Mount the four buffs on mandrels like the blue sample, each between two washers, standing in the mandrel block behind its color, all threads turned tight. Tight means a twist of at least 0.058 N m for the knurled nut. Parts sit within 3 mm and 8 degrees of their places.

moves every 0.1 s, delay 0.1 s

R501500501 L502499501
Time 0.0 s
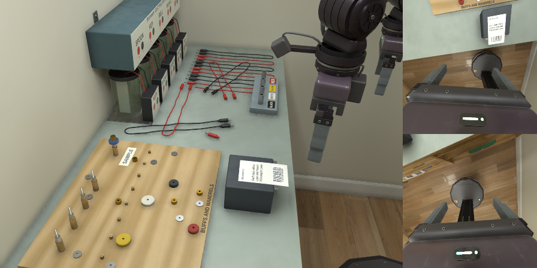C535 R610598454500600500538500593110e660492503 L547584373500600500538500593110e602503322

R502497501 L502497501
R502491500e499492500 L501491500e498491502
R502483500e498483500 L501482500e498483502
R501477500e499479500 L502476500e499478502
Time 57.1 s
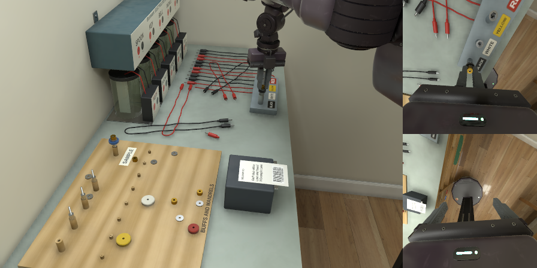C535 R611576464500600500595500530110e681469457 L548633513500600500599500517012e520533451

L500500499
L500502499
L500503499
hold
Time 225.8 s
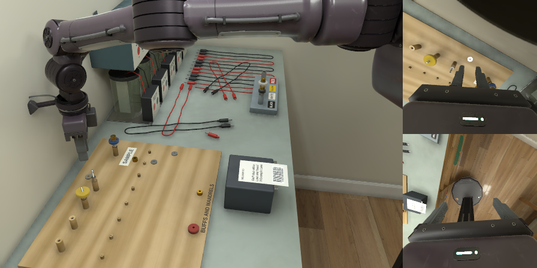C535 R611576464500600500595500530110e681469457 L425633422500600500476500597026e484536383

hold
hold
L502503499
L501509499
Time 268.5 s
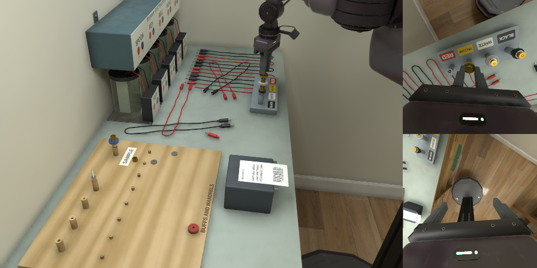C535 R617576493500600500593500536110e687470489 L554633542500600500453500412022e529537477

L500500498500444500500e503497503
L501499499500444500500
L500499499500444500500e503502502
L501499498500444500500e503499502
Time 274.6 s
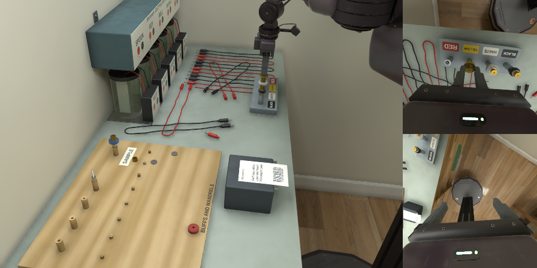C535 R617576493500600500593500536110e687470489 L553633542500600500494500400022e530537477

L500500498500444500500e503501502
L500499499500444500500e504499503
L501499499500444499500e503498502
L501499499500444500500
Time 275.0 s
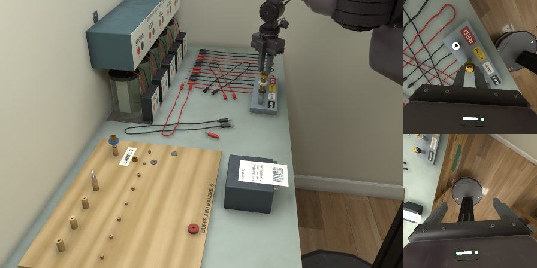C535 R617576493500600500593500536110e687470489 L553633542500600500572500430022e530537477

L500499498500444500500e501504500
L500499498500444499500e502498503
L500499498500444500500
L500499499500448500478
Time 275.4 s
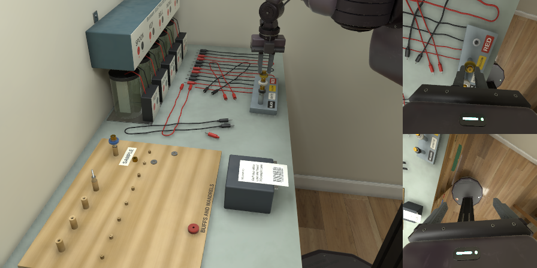C535 R617576493500600500593500536110e687470489 L554633542500600500598500520022e529538477

L500501498500468500500e502506501
L500499499500489500500
hold
L500499499500500500500
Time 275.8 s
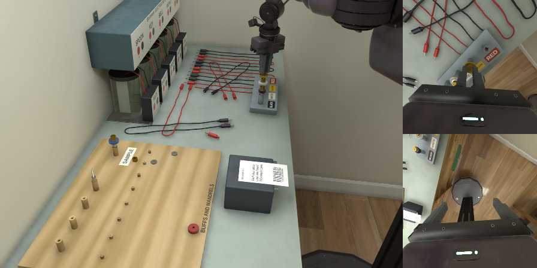C535 R617576493500600500593500536110e687470489 L553633542500600500588500547012e529539477

hold
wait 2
L500502498500524500500
L500504498500548500500
L501504498500555500500
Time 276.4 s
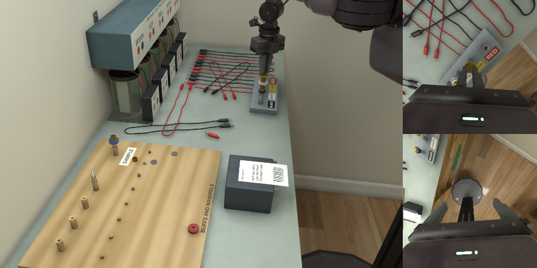C535 R617576493500600500593500536110e687470489 L553633542500600500594500533012e529539477

L501504498500556500500e507488505
L500504498500557500500
L500504498500557500500
L501504498500557500500
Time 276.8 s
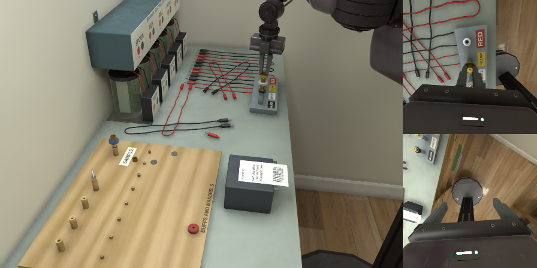C535 R617576493500600500593500536110e687470489 L553633542500600500587500451012e531533478

L501504498500557501500
L501504497500556501500
L501504497500556500500e504498502
L501504497499557500500e503504502
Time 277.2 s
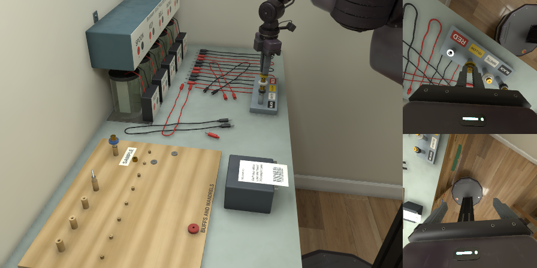C535 R617576493500600500593500536110e687470489 L553633543500600500520501402012e533528479

L501504497499557500500e503504502
L501504497500556500500e501505501
L501504497500557500500e501504501
L500504497500557500500e501503501
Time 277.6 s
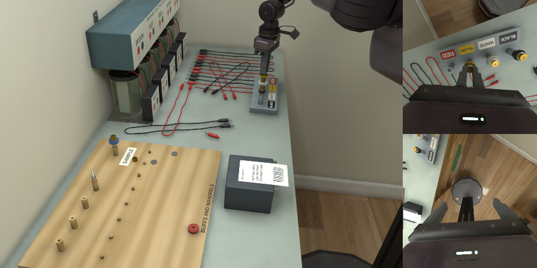C535 R617576493500600500593500536110e687470489 L553633543500600500439500421012e533528479

L500504497499557500500e503504502
L500504497499557500500e503505502
L500504497500556500500e501504501
L500504496500556500500e502503501
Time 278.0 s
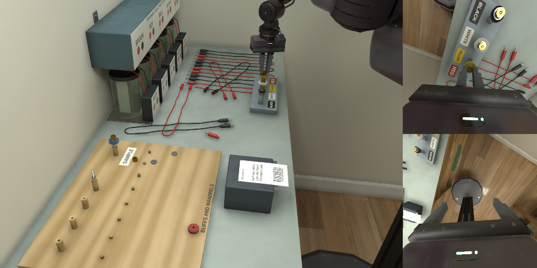C535 R617576493500600500593500536110e687470489 L554633543500600500400500495012e534528479

L500504496500556500500e502502501
L500504497500557500500e501504501
L500504497499557500500e502506502
L500504497499556500500e503502502
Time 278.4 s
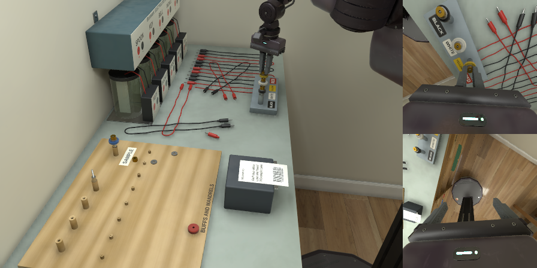C535 R617576493500600500593500536110e687470489 L554633543500600501431499573012e533528479

L499504497500553500500e504502502
L499503497500537501500e501503501
L499502497500519501500
L499501497499513500500
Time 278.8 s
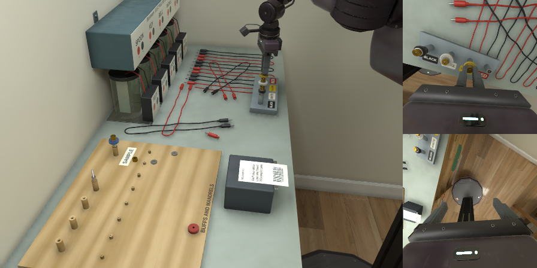C535 R617576493500600500593500536110e687470489 L554633543500600501497499600012e533527479

L499501497499512500500
L499501497500508500500
L499501497500500500500
L499501497500484500500
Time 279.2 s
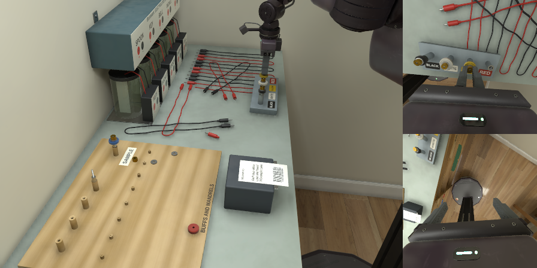C535 R617576493500600500593500536110e687470489 L554633543500600500513499599012e534526479

L499501497499472500512
L499502497499479500500
hold
L500501497500498501500
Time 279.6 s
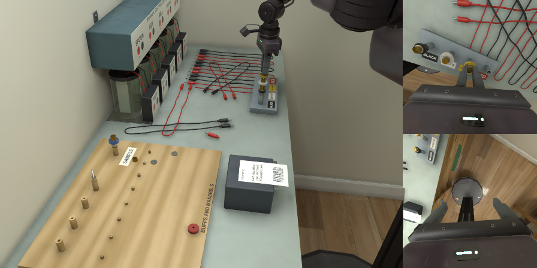C535 R617576493500600500593500536110e687470489 L554633543501600500486500599012e533528479

hold
L500500499
hold
hold
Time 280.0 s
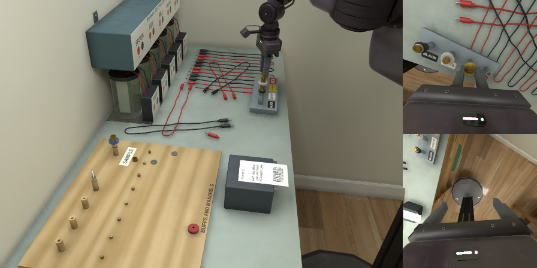C535 R617576493500600500593500536110e687470489 L553634542500600500484500599024e533529479

hold
L501493499500500500503
L499488497500499500500
L494485491500491500500
L487485482500481500500
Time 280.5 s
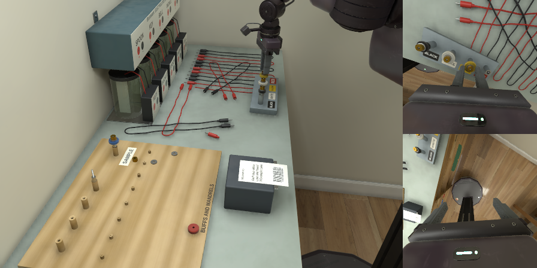C535 R617576493500600500593500536110e687470489 L553631542500600500483500599024e532527478

L477488471500471500500
L469493461500463499500
L465497455500459499500
L464499452500457500500
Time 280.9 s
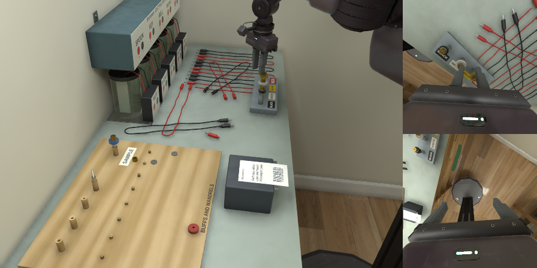C535 R617576493500600500593500536110e687470489 L544627530500600500444500583027e518525467

L464501452499456500500
L464503452499455500500e471504454
L465504453500455500500
L465505453500455500500
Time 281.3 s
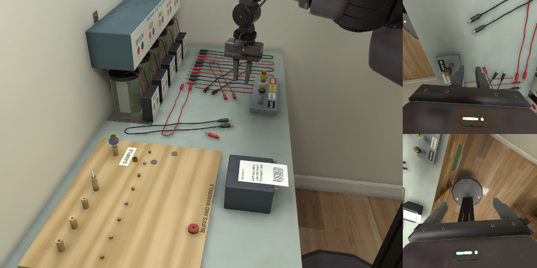C535 R617576493500600500593500536110e687470489 L528627509500600500405500530027e502528446

L464506453499455500500
L464506453499456500500
L464507453500456500500
L465508454500456500500
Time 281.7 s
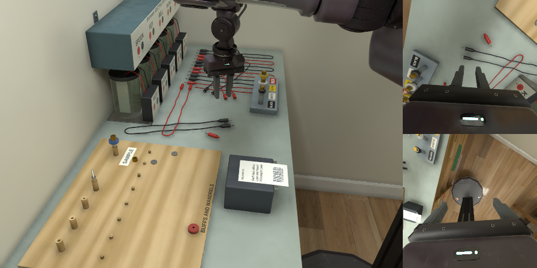C535 R617576493500600500593500536110e687470489 L511630488500600500408500462027e494532422

L466509454499456500500
L466510454499456500500
L466512456500457501500
L468513458500459501500
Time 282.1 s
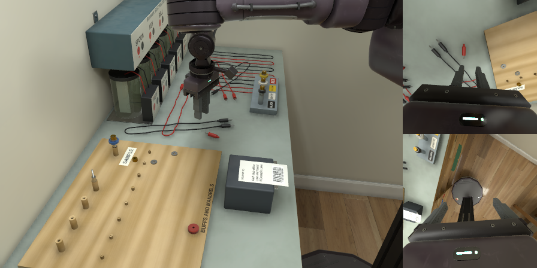C535 R617576493500600500593500536110e687470489 L495634467501600500453500412027e495536400

L472513463500463500500
L477514469500469500500
L483514476499475500500
L488513483500481500500
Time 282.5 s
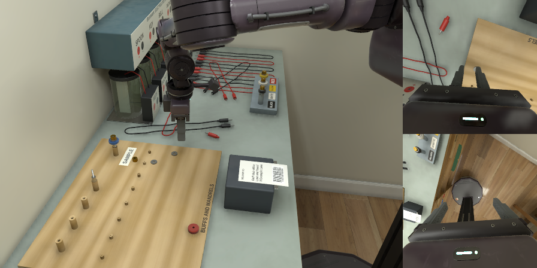C535 R617576493500600500593500536110e687470489 L483641451500600500508500400027e498537387

L494511491500487501500
L498507496500493501500
L500503498500497500500
hold
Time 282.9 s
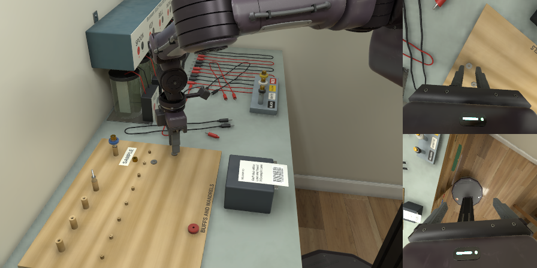C535 R617576493500600500593500536110e687470489 L479646446500600500530500405027e499537386

hold
hold
hold
L502498501
L503498501
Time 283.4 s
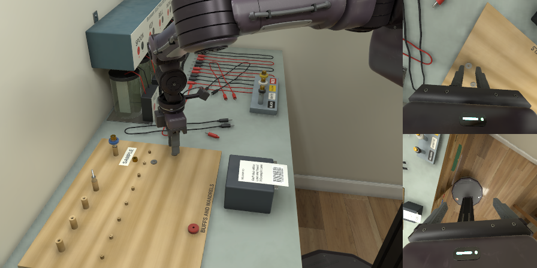C535 R617576493500600500593500536110e687470489 L479646446500600500530500405027e499537386

hold
hold
hold
Re494495504 L501503501e497495509
L500507502
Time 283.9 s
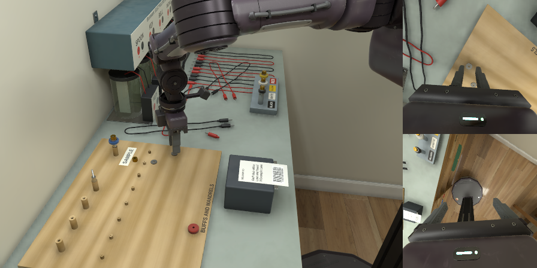C535 R617576493500600500593500536110e687470489 L479646446500600500530500405027e499537386

L500510501
L501511499
L501506499
L502503499
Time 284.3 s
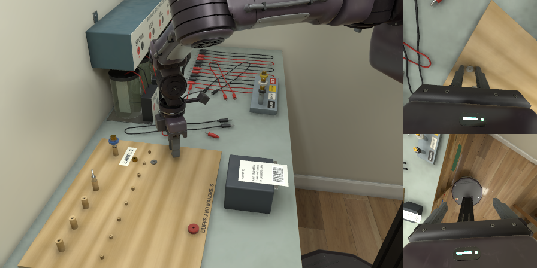C535 R617576493500600500593500536110e686469490 L479651447500600500530500405027e497536390

hold
hold
L501500500500500500473
hold
